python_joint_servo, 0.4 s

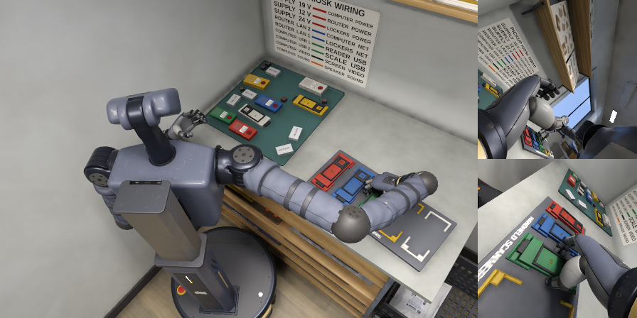R joints 86 127 -107 79 134 -79 -107, 126 -649 32, 0 0 -100, 67 75 0, 57, tips 15 9 125, 24 82 125, 6 82 125, -10 41 56, -22 42 51. L joints -7 12 -21 137 111 -46 18, 268 -24 281, -52 -77 38, -85 41 -34, 52, tips 15 -14 124, 21 -80 125, 4 -80 125, -12 -81 122, -27 -83 109. Torso joints 621. Base. Camera -494 -379 1154, 57 17 -80, 9 -99 -15
right.servo_j([1.509, 2.208, -1.867, 1.379, 2.331, -1.377, -1.871])
right.gripper.move(0.057)
right.move_thumb(0.015, 0.009, 0.125)
right.move_index(0.024, 0.082, 0.125)
right.move_middle(0.006, 0.082, 0.125)
right.move_ring(-0.010, 0.041, 0.056)
right.move_little(-0.022, 0.042, 0.051)
left.servo_j([-0.123, 0.207, -0.375, 2.383, 1.932, -0.796, 0.314])
left.gripper.move(0.052)
left.move_thumb(0.015, -0.014, 0.124)
left.move_index(0.021, -0.080, 0.125)
left.move_middle(0.004, -0.080, 0.125)
left.move_ring(-0.012, -0.081, 0.122)
left.move_little(-0.027, -0.083, 0.109)
torso.move(0.621)
base.move(0.000, 0.000, 0.000)

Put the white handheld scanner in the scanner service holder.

right.servo_j([1.509, 2.208, -1.867, 1.378, 2.332, -1.378, -1.871])
right.gripper.move(0.066)
right.move_thumb(0.015, 0.006, 0.125)
right.move_index(0.024, 0.087, 0.125)
right.move_middle(0.006, 0.087, 0.125)
right.move_ring(-0.010, 0.040, 0.062)
right.move_little(-0.021, 0.039, 0.057)
left.move_thumb(0.015, -0.013, 0.124)
left.move_ring(-0.012, -0.080, 0.122)
left.move_little(-0.028, -0.084, 0.110)
